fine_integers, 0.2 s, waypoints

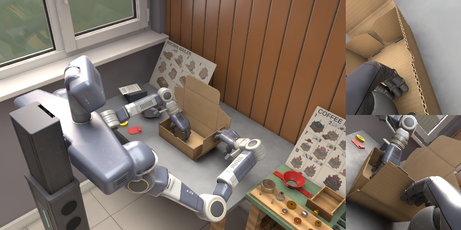R 586 -184 112, 18 42 -89, 19 88 44, 58, tips 16 14 125, 21 87 127, 4 87 125, -12 93 122, -27 93 107. L 572 73 20, -1 12 -99, -16 98 12, 35, tips 15 -22 125, 21 -72 125, 4 -72 125, -13 -72 122, -28 -75 109. Base. Camera -393 -818 1175, 57 55 -61, 70 -72 1
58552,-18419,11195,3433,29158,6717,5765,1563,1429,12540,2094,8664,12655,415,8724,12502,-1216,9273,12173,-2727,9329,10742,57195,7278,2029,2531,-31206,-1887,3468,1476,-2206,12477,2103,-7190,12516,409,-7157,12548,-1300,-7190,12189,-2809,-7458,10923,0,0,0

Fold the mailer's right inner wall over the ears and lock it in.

58685,-14905,11734,3054,29154,7036,6202,1463,229,12440,2095,9164,12555,415,9224,12502,-1216,9173,12173,-2727,9335,10739,57097,7405,1102,2547,-31141,-2183,4049,1497,-2135,12415,2041,-8367,12655,411,-7131,12564,-1298,-7195,12186,-2806,-7456,10924,-1,-2,-2
